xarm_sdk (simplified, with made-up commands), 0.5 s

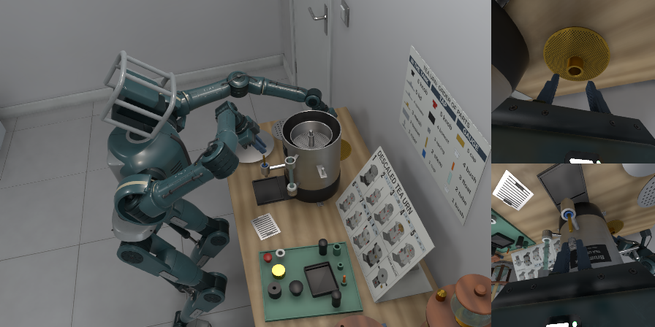R 413 81 240, 51 1 -86, -2 100 0, 14. L 695 290 62, 39 -21 -90, 50 87 1, 52. Base. Camera 518 -1146 1432, -10 69 -71, 99 2 -11
right.set_servo_cartesian([413.0, 80.7, 240.5, -179.9, 30.4, -178.7])
right.set_gripper_position(108)
left.set_servo_cartesian([695.2, 290.0, 62.2, 179.2, 26.3, 149.8])
left.set_gripper_position(400)
base.move(0.0, 0.0, 0.0)

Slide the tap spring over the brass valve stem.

right.set_servo_cartesian([412.4, 81.2, 227.2, -179.9, 30.5, -178.6])
right.set_gripper_position(74)
left.set_servo_cartesian([695.4, 290.3, 62.0, 179.2, 26.3, 149.8])
base.move(-0.2, 0.1, 0.0)
